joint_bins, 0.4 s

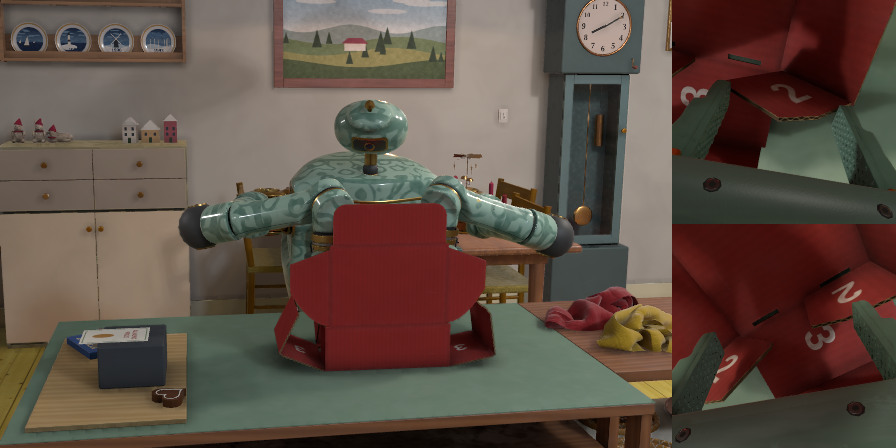R joints 109 35 -77 97 137 -129 38, 551 -147 86, 4 -1 -100, 94 -33 5, 96. L joints 104 23 -70 104 141 -133 37, 491 75 83, 0 -8 -100, -100 3 0, 76. Torso joints 168. Base. Camera 2117 -384 545, -97 16 -18, 16 99 1

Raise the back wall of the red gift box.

128 128 128 128 128 128 128 222 134 118 129 96 130 118 113 176 128 128 128 128
